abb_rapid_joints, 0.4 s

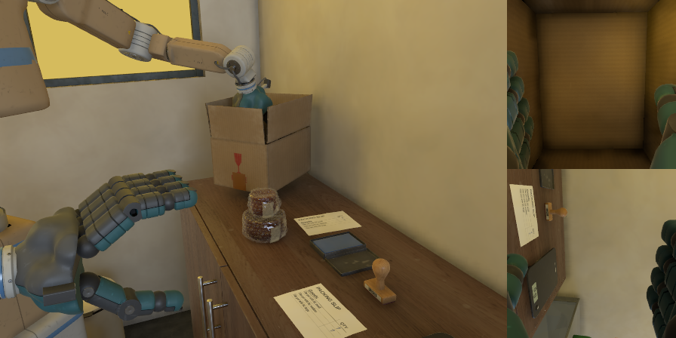R joints 0 0 90 83 -54 -85, 539 -30 207, 59 80 -12, 8 9 99, 146, tips 0 -88 180, 43 84 184, 14 84 184, -14 84 184, -43 84 184. L joints -10 67 91 -135 77 -7, 345 706 167, 6 35 -93, 99 -16 0, 150, tips 0 87 183, 43 -88 184, 14 -88 184, -14 -88 184, -43 -88 184. Torso joints 682. Camera 866 -414 472, -42 85 -31, 90 43 -4
T_ROB_R: MoveAbsJ [0.2,0.5,89.6,82.6,-53.6,-85.1], vmax, fine, tool0;
T_ROB_R: g_MoveTo 145.9;
T_ROB_R: Set_thumb [0.0,-87.7,180.4];
T_ROB_R: Set_index [42.7,84.0,183.7];
T_ROB_R: Set_middle [14.2,84.0,183.7];
T_ROB_R: Set_ring [-14.2,84.0,183.7];
T_ROB_R: Set_little [-42.7,84.0,183.7];
T_ROB_L: MoveAbsJ [-10.1,66.8,91.0,-134.5,77.0,-6.8], vmax, fine, tool0;
T_ROB_L: g_MoveTo 149.6;
T_ROB_L: Set_thumb [0.0,87.5,182.6];
T_ROB_L: Set_index [42.7,-87.9,184.4];
T_ROB_L: Set_middle [14.2,-87.9,184.4];
T_ROB_L: Set_ring [-14.2,-87.9,184.4];
T_ROB_L: Set_little [-42.7,-87.9,184.4];
Set_torso [681.7];

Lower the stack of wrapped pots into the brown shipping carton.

T_ROB_R: MoveAbsJ [0.3,0.4,89.6,82.5,-53.5,-85.0], vmax, fine, tool0;
T_ROB_R: g_MoveTo 146.0;
T_ROB_R: Set_thumb [0.0,-87.2,181.0];
T_ROB_R: Set_index [42.7,84.1,184.0];
T_ROB_R: Set_middle [14.2,84.1,184.0];
T_ROB_R: Set_ring [-14.2,84.1,184.0];
T_ROB_R: Set_little [-42.7,84.1,184.0];
T_ROB_L: MoveAbsJ [-15.9,78.0,105.5,-126.6,73.9,-8.2], vmax, fine, tool0;
T_ROB_L: g_MoveTo 156.4;
T_ROB_L: Set_thumb [0.0,125.1,160.4];
T_ROB_L: Set_index [42.7,-105.3,176.9];
T_ROB_L: Set_middle [14.2,-104.9,177.4];
T_ROB_L: Set_ring [-14.2,-104.3,177.4];
T_ROB_L: Set_little [-42.7,-104.4,177.4];
